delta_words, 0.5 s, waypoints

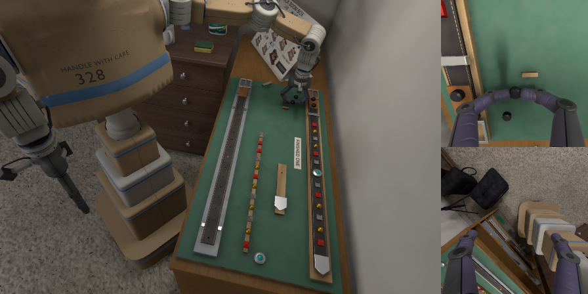R -334 543 325, 1 100 0, -65 0 76, 126, tips 0 -74 146, 0 74 147. L 357 723 890, 0 100 0, -98 0 20, 14, tips 0 17 130, 0 -14 130. Base. Camera 757, 3 76 65, 100 -4 0

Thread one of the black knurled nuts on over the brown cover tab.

R right 0i500500500 L up 14 tipaway 0 close 14t500498499i500505498 B500500500
